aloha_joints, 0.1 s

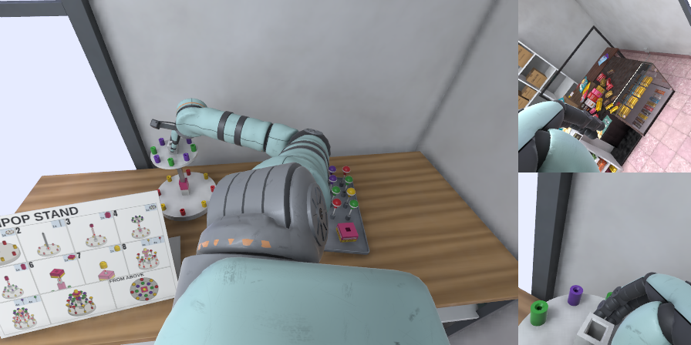R joints -26 61 28 97 56 -67 100, 315 -682 238, 45 8 -89, 20 -98 1, 21, tips 13 22 104, 20 55 105, 5 56 105. L joints 105 90 -62 108 131 -108 80, 415 291 606, 0 0 -100, -100 0 0, 81, tips 13 10 103, 18 -89 104, 3 -90 105. Torso joints 431. Base. Head -85 44. Camera 0 -84 719, 6 -72 -69, -100 -9 0
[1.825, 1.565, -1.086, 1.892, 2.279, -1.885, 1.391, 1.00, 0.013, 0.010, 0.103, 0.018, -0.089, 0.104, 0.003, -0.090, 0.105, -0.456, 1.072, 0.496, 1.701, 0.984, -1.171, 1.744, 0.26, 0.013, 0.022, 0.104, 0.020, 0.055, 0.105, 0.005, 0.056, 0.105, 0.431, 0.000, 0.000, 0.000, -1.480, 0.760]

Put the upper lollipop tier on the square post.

[1.825, 1.566, -1.086, 1.892, 2.279, -1.884, 1.391, 1.00, 0.013, 0.010, 0.103, 0.018, -0.089, 0.104, 0.003, -0.090, 0.105, -0.449, 1.058, 0.482, 1.690, 0.964, -1.153, 1.736, 0.08, 0.015, 0.035, 0.100, 0.019, 0.048, 0.103, 0.005, 0.050, 0.102, 0.431, 0.000, 0.000, 0.000, -1.480, 0.760]
